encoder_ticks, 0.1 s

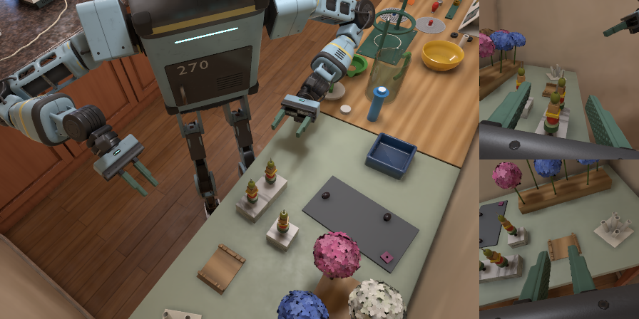R joints 52 77 -36 138 -120 47 28, 449 -242 291, 67 46 -58, 57 -82 0, 24. L joints -12 64 -23 139 61 14 147, 314 166 198, 68 -73 0, -73 -68 -9, 70. Torso joints 476. Base. Camera 941 -108 972, -59 11 -80, 28 96 -7
2636,2919,1643,3616,678,2586,2368,24,1910,2780,1791,3627,2747,2207,3723,70,476,0,0,2048

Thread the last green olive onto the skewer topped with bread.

done
